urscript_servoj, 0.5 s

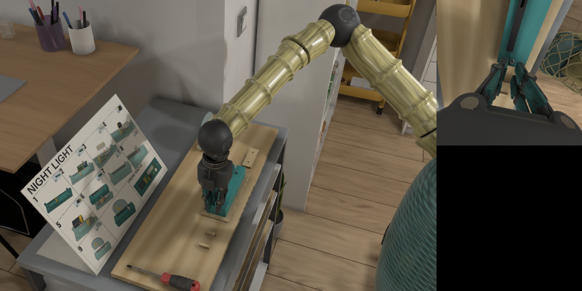R joints 121 12 69 103 -62 -71 -22, 630 153 94, 0 0 -100, -98 -20 0, 17. Torso joints 517. Camera 174 845 1026, 41 -63 -66, -84 -54 0
servoj([2.1184, 0.2082, 1.1965, 1.7910, -1.0797, -1.2436, -0.3775])
rq_move(216)
set_torso([0.517])

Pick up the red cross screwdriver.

servoj([2.2024, 0.0376, 1.1759, 1.6789, -0.9396, -1.2090, 0.1985])
rq_move(181)
